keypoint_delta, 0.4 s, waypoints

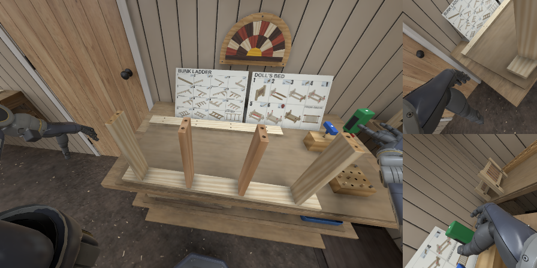R 678 378 438, -9 0 100, 100 0 9, 55, tips 15 -1 124, 15 94 126, 6 44 74, -9 40 65, -21 39 59. L -467 432 379, 0 100 -2, -47 -1 -88, 94, tips 15 8 124, 21 -101 125, 4 -101 126, -12 -102 121, -28 -101 104. Base. Head 10 44. Camera 1400, 0 69 72, 100 0 0

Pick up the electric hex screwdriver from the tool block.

R501498499466502498533503504t500489499i506511499m498547551r496541555l497525544 L500500500498499496502499504t500501500i500500500m500499500r500499500l500500500
